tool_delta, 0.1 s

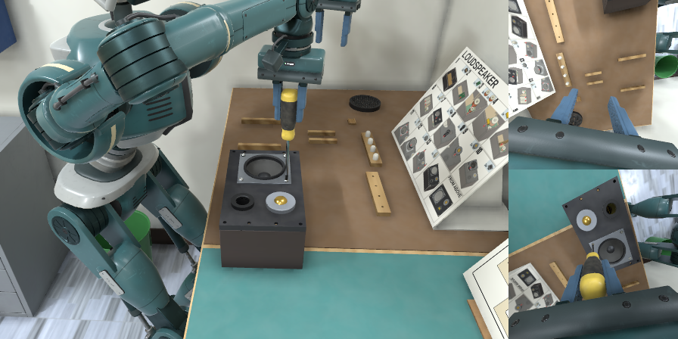R 65 382 734, 0 100 1, -98 0 22, 29. L 187 347 1053, 1 100 -1, -90 1 43, 52. Base. Camera 656, 0 57 82, 100 0 0

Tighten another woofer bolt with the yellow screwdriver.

R498500503500500554471 L500500500 B500500500
